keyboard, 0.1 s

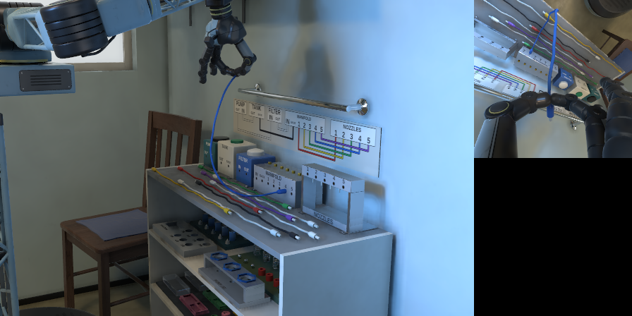R -7 99 1630, 20 93 31, -85 0 53, 0, tips 0 -15 159, 30 95 176, 0 4 161, -30 95 177. Camera 491, 0 21 98, 100 0 0

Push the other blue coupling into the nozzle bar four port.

> d12 s22 e2
